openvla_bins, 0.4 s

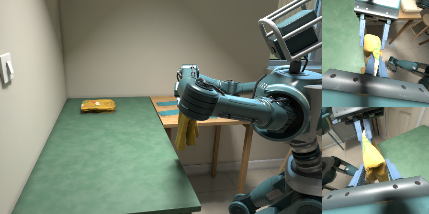R 112 -10 1203, -8 73 -68, -100 -5 7, 53. L 120 -16 1145, 8 52 85, 99 8 -15, 7. Base. Camera 616, 3 -94 -33

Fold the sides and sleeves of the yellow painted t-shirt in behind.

128 128 128 128 128 128 107 128 128 128 128 128 128 12 128 128 128
